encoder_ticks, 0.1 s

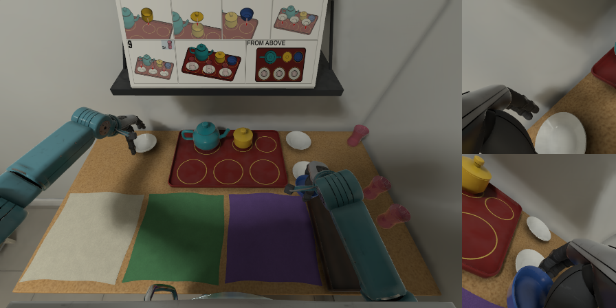R joints 2 13 -15 121 -12 -82 36, 428 -233 66, 5 -2 -100, 95 -32 5, 65, tips 16 5 125, 20 84 125, 4 85 125. L joints 47 38 -43 67 38 -47 21, 624 343 66, 7 0 -100, -100 0 -7, 96, tips 15 12 123, 21 -106 124, 4 -106 126. Torso joints 364. Base. Head 0 52. Camera 125 0 613, 61 0 -79, 0 -100 0
2072,2196,1877,3421,1914,1115,2462,65,16,5,125,20,84,125,4,85,125,2579,2475,1554,2810,2484,1517,2290,96,15,12,123,21,-106,124,4,-106,126,364,0,0,2048,2049,2640

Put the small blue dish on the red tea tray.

2154,2188,1838,3339,1939,1137,2446,50,15,18,125,21,76,125,4,80,125,2580,2476,1554,2811,2485,1516,2290,96,15,13,123,21,-106,125,4,-106,125,364,0,0,2048,2049,2640
